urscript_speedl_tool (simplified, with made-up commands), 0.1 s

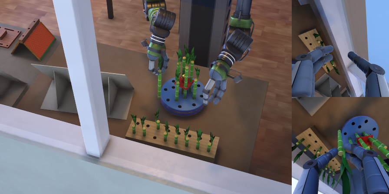R 31 1343 1292, 11 99 -8, 66 -1 76, 8, tips 0 -13 145, 12 14 147, -12 11 146. L 210 1214 1016, -28 84 -47, -61 -53 -59, 34, tips 0 26 145, 12 -24 146, -12 -25 147. Base. Camera 1602, -1 76 65, 100 2 0

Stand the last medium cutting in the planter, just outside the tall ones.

right: speedl(in_tool([0.008, 0.196, 0.032, -0.02, 0.05, -0.24]), a=5)
right: rq_move(255)
right: set_thumb([0.000, 0.000, 0.000])
right: set_index([0.000, 0.000, 0.000])
right: set_middle([0.000, 0.000, 0.000])
left: speedl(in_tool([0.000, 0.000, 0.000, 0.00, 0.00, 0.00]), a=5)
left: rq_move(187)
left: set_thumb([0.000, 0.000, 0.000])
left: set_index([0.000, 0.000, 0.000])
left: set_middle([0.000, 0.000, 0.000])
set_base([0.000, 0.000, 0.00])
